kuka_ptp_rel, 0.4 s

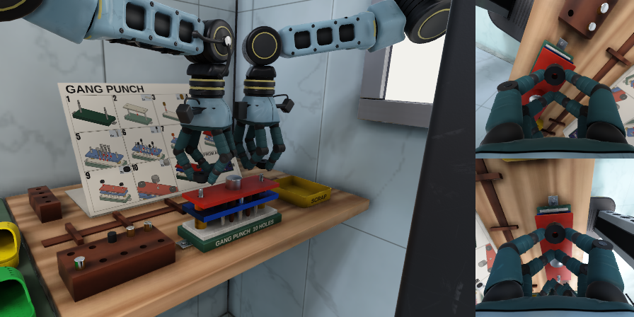R joints 31 46 -70 109 46 -79 -121, 356 -171 125, 0 0 -100, -100 -2 0, 21, tips 19 -18 130, 19 19 130, -19 5 127, -19 -5 127. L joints 42 5 -82 81 -138 85 109, 353 -54 124, 0 0 -100, 83 56 0, 21, tips 19 18 130, 19 -19 131, -19 -6 126, -19 4 126. Torso joints 908. Base. Camera -121 232 295, 77 -58 -25, -59 -80 3

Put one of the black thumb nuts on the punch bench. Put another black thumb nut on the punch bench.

R: PTP_REL {A1 1.34, A2 0.36, A3 0.60, A4 -2.32, A5 2.03, A6 0.74, A7 -4.10}
R: GRIP(6.1)
R: SET_thumb({thumb_x 0.0, thumb_y -1.1, thumb_z 1.1})
R: SET_index({index_x 0.0, index_y 2.0, index_z 2.0})
R: SET_middle({middle_x 0.0, middle_y 1.0, middle_z 1.1})
R: SET_ring({ring_x 0.0, ring_y -1.0, ring_z 1.1})
L: PTP_REL {A1 1.13, A2 0.54, A3 0.30, A4 -1.02, A5 1.26, A6 -0.78, A7 -3.94}
L: GRIP(5.5)
